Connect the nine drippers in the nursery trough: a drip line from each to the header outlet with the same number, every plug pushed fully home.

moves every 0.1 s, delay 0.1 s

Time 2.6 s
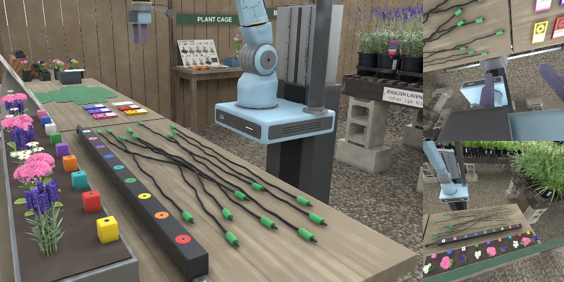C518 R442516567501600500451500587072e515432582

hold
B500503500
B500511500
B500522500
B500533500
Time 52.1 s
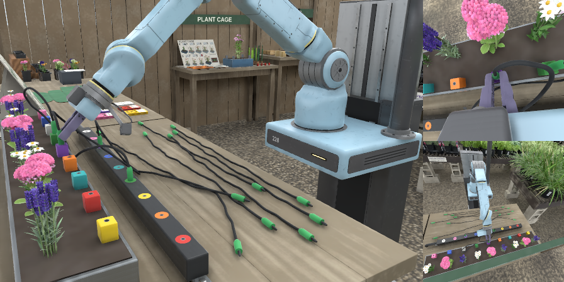C518 R422557430440571463450503587010e509471483

R500499500500500500514
hold
R501500499
R503499500
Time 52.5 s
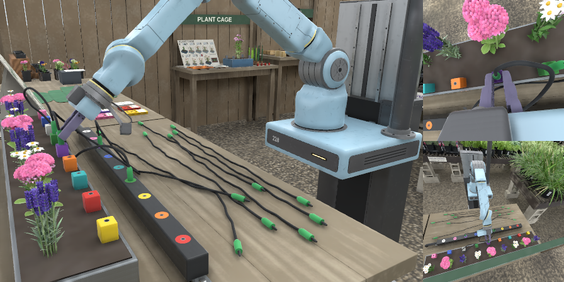C518 R422556430440571463450503587020e509471483

R511490504
R520478511501501499500
R527466516503505494500
R531462518506510488500
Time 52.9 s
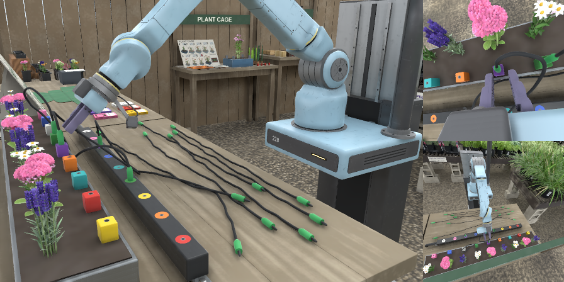C518 R426551432440571464451503587024e513465484

R536470514508514482500
R541482507509517478500
R543497501508518477500
R545507498506519476500
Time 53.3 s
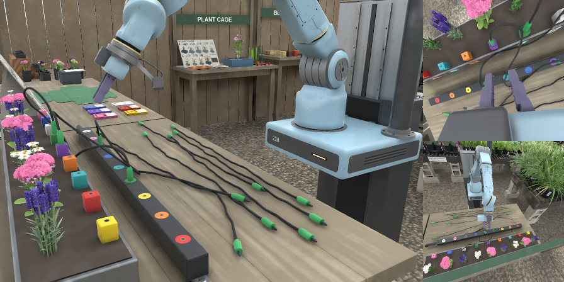C518 R442539438454587482469503595024e529454480

R543512496504518475500
R542514494503518474500
R541515493501518475500
R541515493500518475500
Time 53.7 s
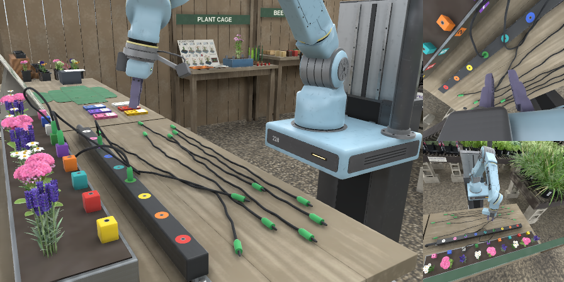C518 R460542437485599497498503600024e533455474

R540515493498517475500
R540518492496518475500
R539520492494518476500
R538522491492518476500
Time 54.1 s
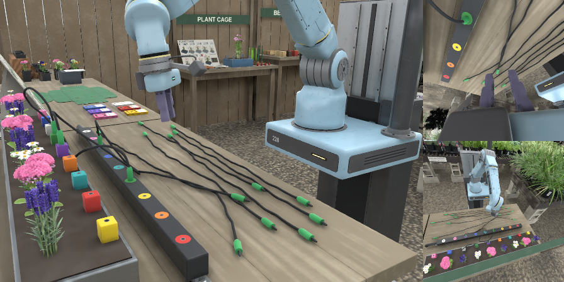C518 R478549434520598494526501597024e530458473

R536526491490518477500
R534531491489518478500
R533538491488517480500
R530543491489514483500
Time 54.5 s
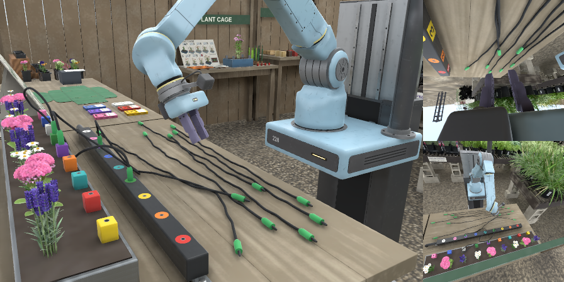C518 R494560430546584472551501586024e523462475

R523539494493509489500
R515530497
R509517499
hold
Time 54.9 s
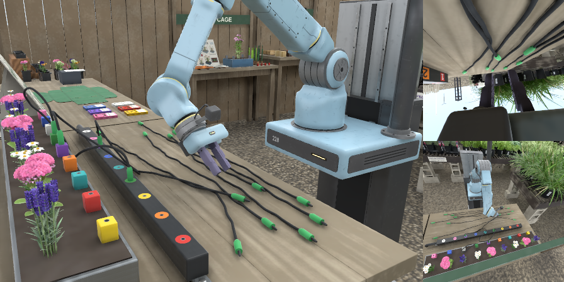C518 R504576428554572456563500578024e515470474

hold
hold
R506503495497496505492
R513506490494493511500
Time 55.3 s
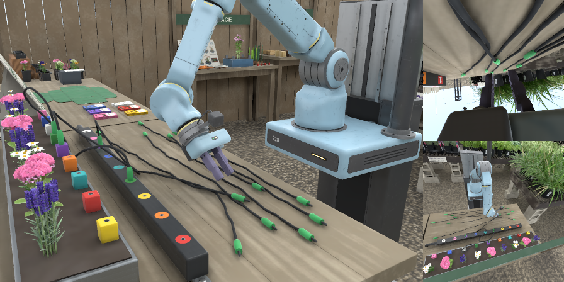C518 R505577427554572456562501578024e515471474

R517510486493491514500
R515513487493491514500
R511513491496495508500
R505510498499499503500
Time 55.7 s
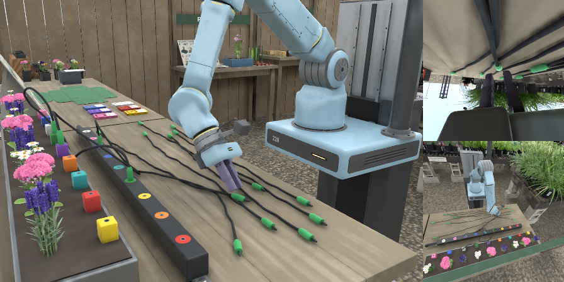C518 R512582422545577455550520584016e517470472

R503506503
R503503506500500499500
R503501506503500498500
R502502504507500496500
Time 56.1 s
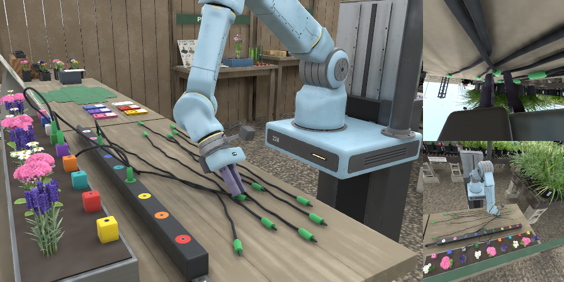C518 R513584423545577455550520585016e516471472

R502503500511500493500
R500505500513500492500
R500503499509500495500
R500501500504500498500
